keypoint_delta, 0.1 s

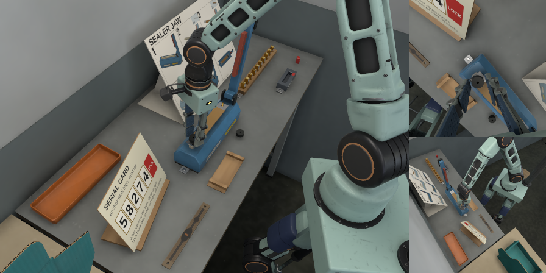R 28 727 696, 0 100 0, -60 0 80, 34. Base. Camera 841, 6 72 69, 100 -8 0

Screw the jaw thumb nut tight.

R500500500516499520483499481 B500500500
